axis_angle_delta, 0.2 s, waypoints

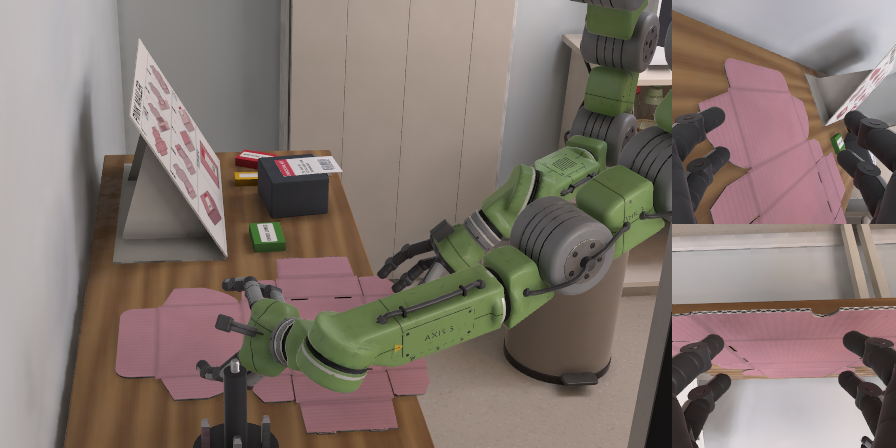R 411 -37 42, 74 0 -67, 0 100 0, 94, tips 18 -55 147, 18 55 147, -18 55 147, -18 -55 147. L 680 155 116, 45 -81 -37, -33 -54 78, 94, tips 18 55 147, 18 -55 147, -18 -54 147, -18 55 146. Base. Camera 726 1344 866, -14 -88 -45, -99 14 3

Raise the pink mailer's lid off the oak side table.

right position: -0.2 0.1 -0.8; rotation: 0.36 0.86 0.35 0.2; gripper: 9.4; thumb: 0.0 -0.1 0.0; index: 0.0 0.0 0.0; middle: 0.0 0.0 0.0; ring: 0.0 0.0 0.0
left position: 0.3 -0.1 0.1; rotation: -0.88 0.17 0.45 2.7; gripper: 9.4; thumb: 0.0 -0.1 0.1; index: 0.0 0.0 0.0; middle: 0.0 0.0 0.0; ring: 0.0 0.0 0.0
base: 0.0 0.0 0.0
